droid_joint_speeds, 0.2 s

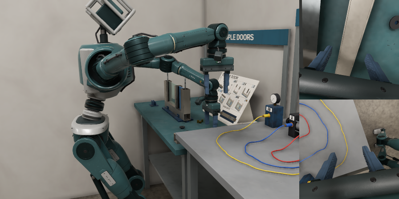R joints 125 64 -114 89 -75 98 -67, 460 -401 332, 0 0 -100, -100 0 0, 59. L joints 85 -3 -111 49 -80 71 64, 549 -17 72, 0 0 -100, -21 98 0, 74. Torso joints 397. Base. Camera 152 -1419 546, 6 97 -22, 100 -7 -4

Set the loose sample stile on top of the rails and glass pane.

[0.00, 0.00, 0.00, -0.01, 0.00, 0.00, -0.01, 0.46, -0.19, -0.11, -0.04, -0.28, -0.04, -0.09, -0.13, 0.32, 0.000, 0.000, 0.000, 0.00]
